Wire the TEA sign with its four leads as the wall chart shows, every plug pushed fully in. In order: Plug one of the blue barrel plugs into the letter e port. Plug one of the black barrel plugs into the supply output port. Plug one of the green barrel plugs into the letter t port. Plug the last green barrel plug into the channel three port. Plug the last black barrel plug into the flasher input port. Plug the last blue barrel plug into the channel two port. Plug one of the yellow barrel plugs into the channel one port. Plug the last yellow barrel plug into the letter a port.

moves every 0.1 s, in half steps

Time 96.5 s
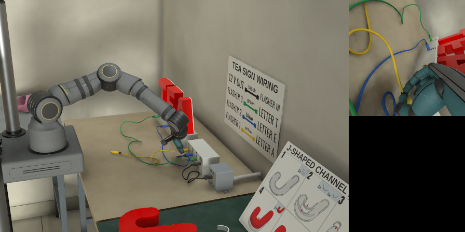C521 R514695655532594510470500595000t516529591i517544592m505536556e444617652

R519500508500496498500m500501499
Ri500494497m500501498
Rt499506498
Rm500500498
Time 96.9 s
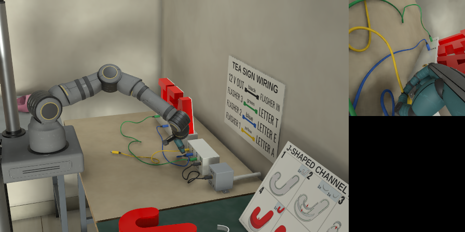C521 R515696656532594510469500595000t516529590i516543591m505537555e445618652

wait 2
R508498503t499505498i501495498
R504498503t499502499i500501499m500500502
R500500502t499498500i499508500m500499506
R496498503t499495501i499511500m500499508
R492498501i498512501
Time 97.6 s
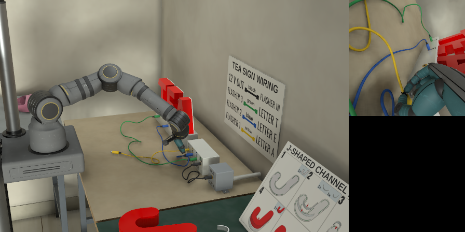C521 R515696656532594510469501595003t516527591i515549591m505536559e444618652

R488492500t498496500i499507500m500500504
R479476493500498502500i500502500
R468456490500494502500t500500499
R448440489500478502500i500499500e473458512
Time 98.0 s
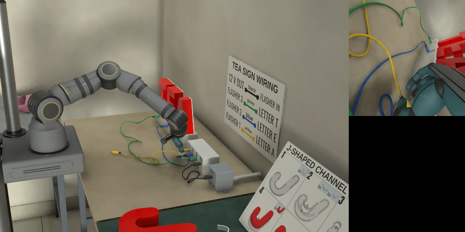C521 R513694655532594510468500595010t514523591i515556591m505536562e443615653

R432434489500460502500e471458512
R423444494500440500500
R421460498500426502500
R424480502498418502500
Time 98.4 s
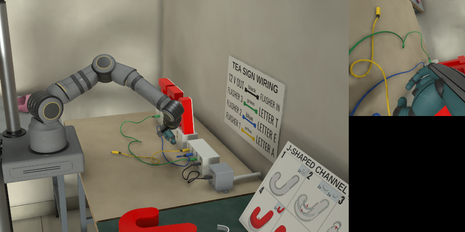C521 R501684655529594518446501584009t515524590i515555591m505536562e439609655

R428492504498414502500
R432500507498414502500
R433502509499414504500e493498509
R435502509498414502500
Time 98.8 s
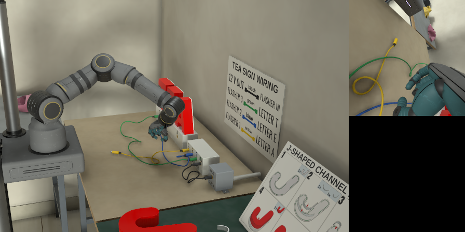C521 R492683656520594526418501557009t515524590i515555591m505536562e438609656

R435502509498414502500
R435504509498414502500
R435504511498414502500
R435504511498414502500
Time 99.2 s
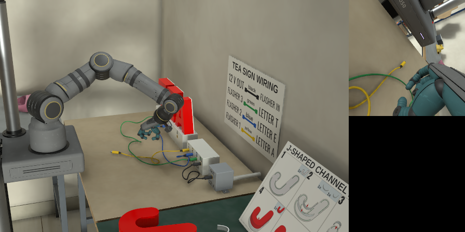C521 R480684658504595531401501511009t515524590i515555591m505536562e435608660

R435502511498414500500
R435502511498414500500
R437502512498416500500
R435502513498416500500e433490545
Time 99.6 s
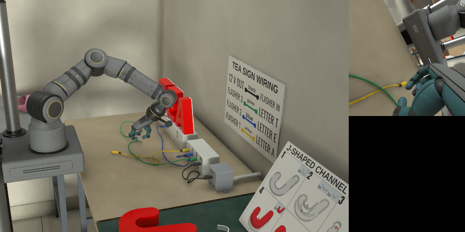C521 R471685659492595530404501472009t515524590i515555591m505536562e428606665

R435502513498416500500e425488544
R435502513498414500500e419486541
R435504513498414500500
R435508511498414500500
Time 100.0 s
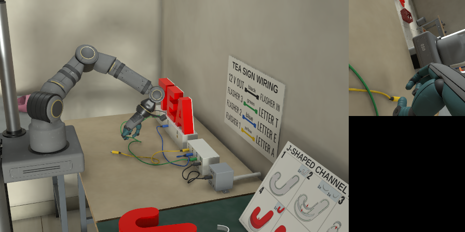C521 R460685662479595522429501429009t515524590i515555591m505536562e416604672

R435512513498416498500e401490531
R439520510498422498500e396510538
R447528511498432498500e399528542
R461536507498450500500e426534534
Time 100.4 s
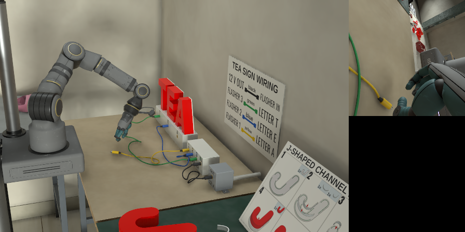C521 R451687663473596512460501408009t515524590i515555591m505536562e401604677

R476540503498468500500
R488532500
R496520499
hold
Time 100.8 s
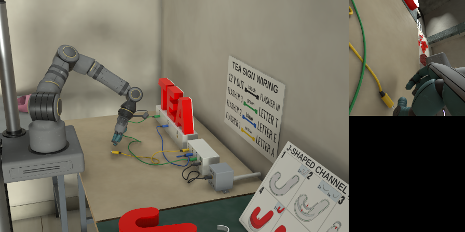C521 R447693664472596506477500403009t515524590i515555591m505536562e396607680

hold
hold
hold
R506514499503498504500
R512528500503496508500
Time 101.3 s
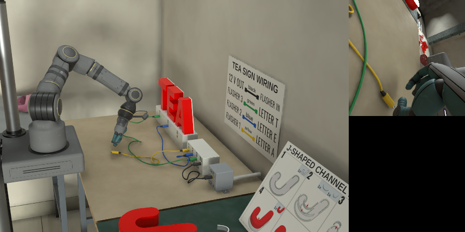C521 R446694664472596506478500402009t515524590i515555591m505536562e396608680

R516548500503494510500
R516558500503496510500
R510556501
R506546499503498504500
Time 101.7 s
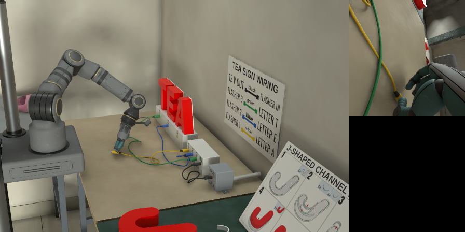C521 R448700664467594507480500402009t515524590i515555591m505536562e402613681

R504528497
hold
hold
Rt500502500i500498500
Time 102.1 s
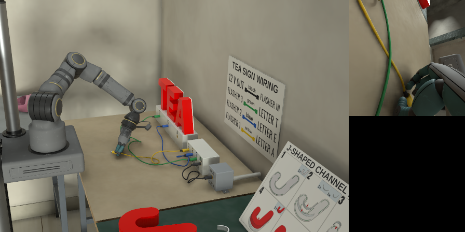C521 R449705664466594507481501402009t515524590i515555591m505536562e403615682

Rt500504500i501496500
hold
Rt500503500i501496500
Rt500502500i500496501
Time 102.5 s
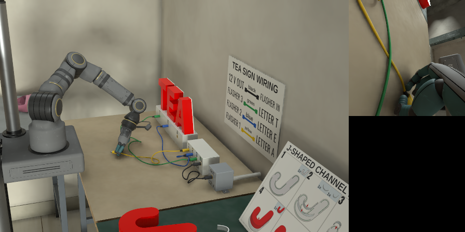C521 R449705664466594507481501402004t515527590i515551591m505536562e403615682

Ri500496501
Rt500497500i500496501
Ri501496500
Ri501495500
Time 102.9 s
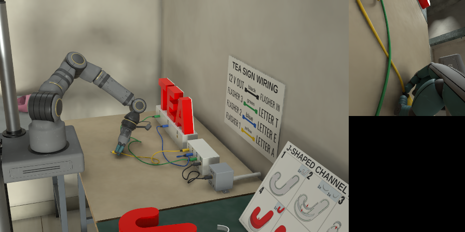C521 R449705664466594507481501402003t515526590i516546591m505536562e403615682

hold
Rt500502500i500499500
Rt500505499i500498499m500500498
Rt500506498i500498498m500500497
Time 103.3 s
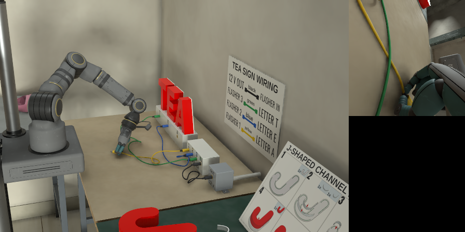C521 R449705664466594507481501402000t515527590i516544591m505536562e403615682

Rt500506498i500497498
Rt500504499i500497499m500500497
Rt500502500i500498500m500500497
hold
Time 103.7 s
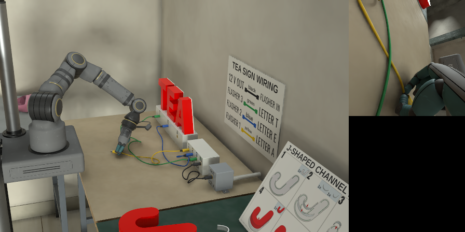C521 R449705664466594507481501402000t514528590i516544591m505536558e403615682

Rt500503499
Ri500497499m500501499
R500498498t501504499m500501498
R500478500t501505498i501496498
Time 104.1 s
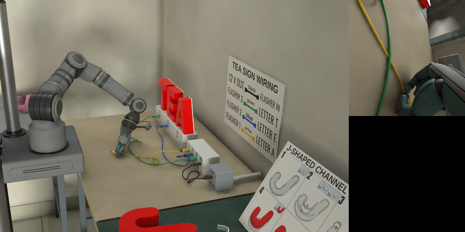C521 R449705664466594507481501402000t514528590i516544591m505537556e403615682

R502456500500506500500m500500498
R513434504500522500500i501497499
R521426509500544500500t500503499
R530436514498562500500m500500501
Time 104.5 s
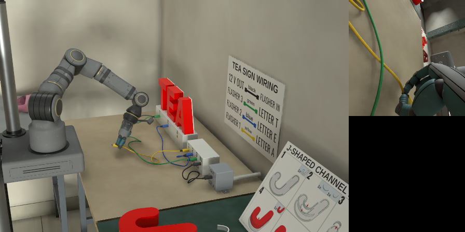C521 R450696665468594511469501405000t514529590i517544592m505537555e403611680

R537452517500576502500m500500502e556502484
R539468517500582502500i500497498
R539480519500584502500t501504499i500496498
R539488519500584500500
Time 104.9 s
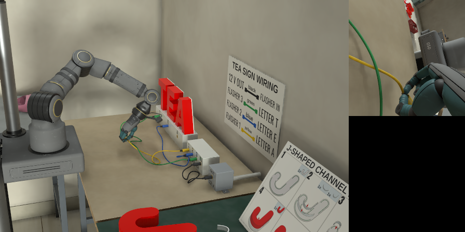C521 R455691668473594522437500422000t514529590i516544592m505537556e412611678

R539492519500584500500t501505498m500500499
R539494519500584500500t501504499
R537496519500586500500e546490470
R537494521500586500500e542484468
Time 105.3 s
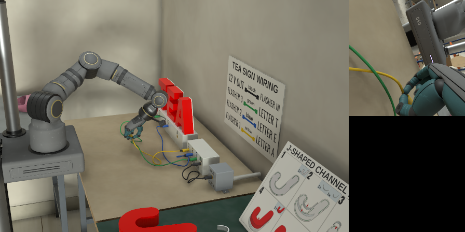C521 R462690672487594531408500462000t514529591i516544592m505537556e420612674

R537494521502586500500i501497498m500500501
R537494521502584500500
R537494521502584500500
R537494523500584500500
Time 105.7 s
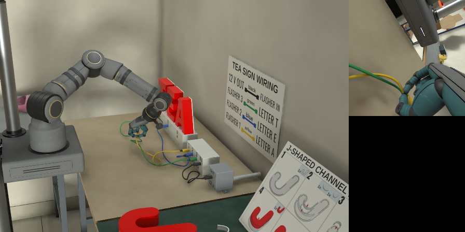C521 R468689675502594534400500505000t514529591i517544592m505537556e424609670

R537494523500584500500
R537494523500586500500
R537494523502586500500
R538496525502586500500e482480498
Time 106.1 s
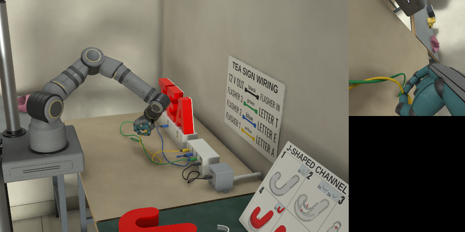C521 R474689679515594530410500543000t514529591i517544592m505537556e424606668

R540498525500584500500e478484503
R542502527500584500500e477488507
R544508528500582500500
R548518528500578500500i500496497
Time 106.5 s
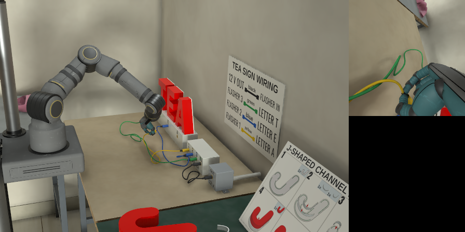C521 R481689683527594520441500581000t514529591i517544592m505537556e421604669

R550526528502568498500t500504498i500495497
R548534524500550498500t501505498m500500499
R539536517500530498500i501494497m500500498
R526528511
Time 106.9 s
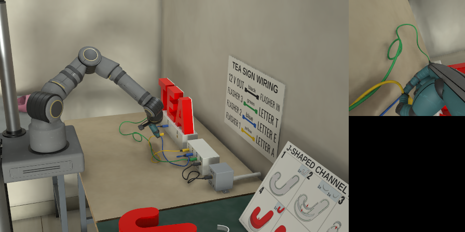C521 R488694686531594512464501593000t514529591i516544592m505537555e421606670

Rm500500498
R506506501502502500500t501504498i501496497
Ri501497498m500500501
hold
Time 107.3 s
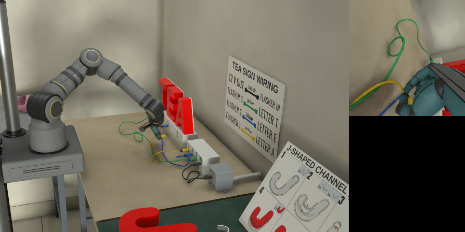C521 R489696687532594512465500594000t514529591i516544592m506537555e422607670

Rm500500502
R502498500m500500502
R516498498498504502500
R532498496497508506500
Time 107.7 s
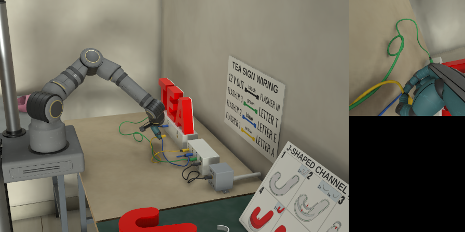C521 R490695687531594511466500594000t514529591i516544592m505537557e422608670

R548498494495514511500
R556498495496514513500
R552498499497512510500
R545500502499508506500
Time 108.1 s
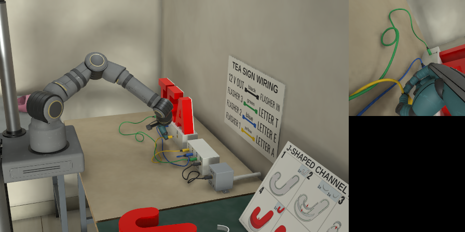C521 R497695686526596507472500596000t514529591i516544592m505537557e427611669

R533500504i500496497
R527500504i500496498
R519500506500500500500
R519498506500496500500
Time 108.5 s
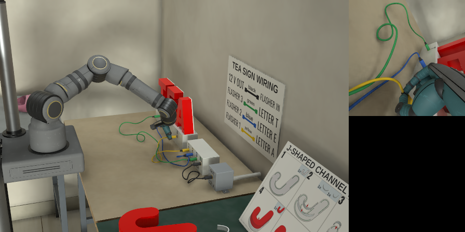C521 R501696687525597507473500596000t515529591i516544592m506537557e430614667

R517498506500494500500
R519498506
R519500506500494498500t500505498i501495497m500500499
R521500503
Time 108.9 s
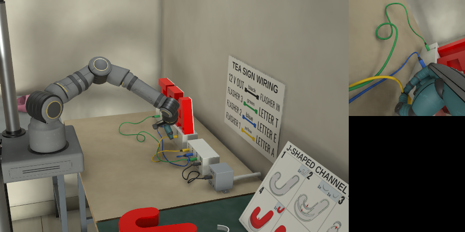C521 R502696688525597507470500595000t515529590i516543592m506537556e432615667

Rt500506498m500500498
R512498502502498500500i501495497m500500498
Rm500500498
Rm500501498
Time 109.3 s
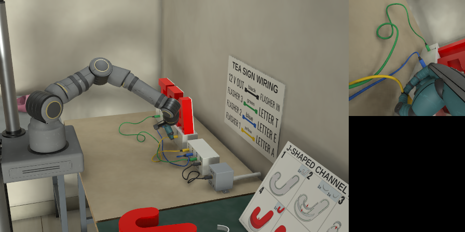C521 R503696688525597508469500595000t516529590i516543591m506537554e433616666

R512498502
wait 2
R508498501t499504499i500499499m500500501
R504498501t499499500i499506500m500500504
R500498500t499496500i499511500m500499505
R496498501t499495500i499511500m500499507
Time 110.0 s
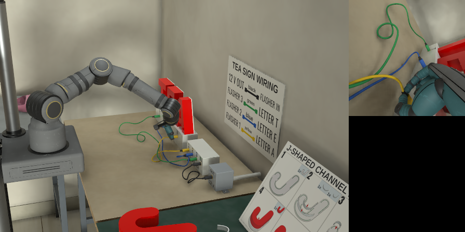C521 R503696687525597508469500595000t515528590i516545591m506538555e432616666

R492496499t499495500i499510501
R488492498t499496500i499503500m500500504e487496510
R483480494t500499500e481486509
R477466491i500499500
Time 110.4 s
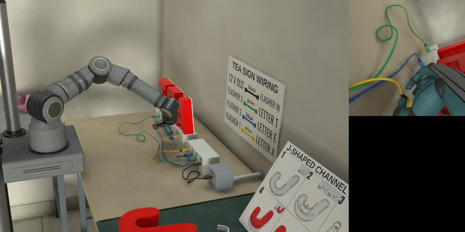C521 R501695688525596508469500595011t514523590i514555591m506537562e431615667

R466444486t500501500
R453426480
R436414476
R423408470
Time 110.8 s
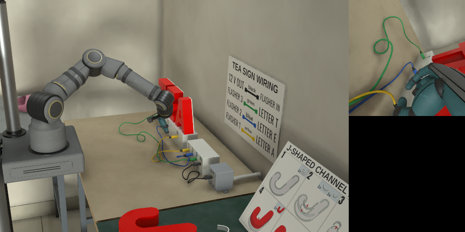C521 R495685685526596508469500595010t514524590i515555591m506537562e424606668

R413408465
R408414464e413416479
R415424465
R423436470
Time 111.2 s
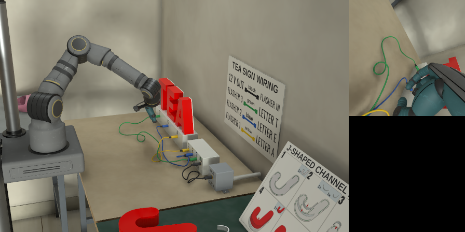C521 R482672681526596508469500595010t514524590i515555591m506537562e412593665

R440450476
R457464482
R474478487
hold
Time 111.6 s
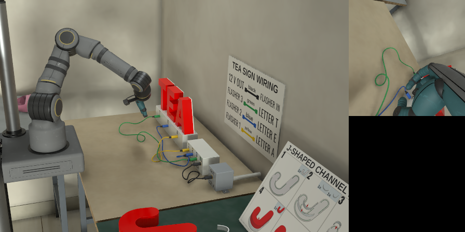C521 R474666677525596508469500595010t514524590i515555591m506537562e404586661

hold
hold
hold
hold
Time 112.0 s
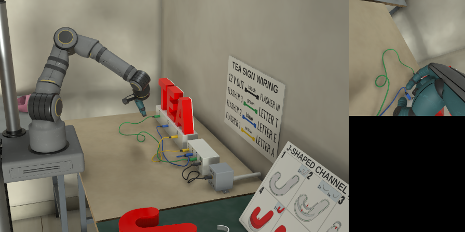C521 R473665677525596508469500595010t514524590i515555591m506537562e403586661

hold
hold
hold
hold
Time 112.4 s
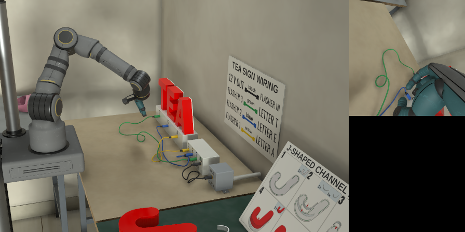C521 R473665677525596508469500595010t514524590i515555591m506537562e403586661

done
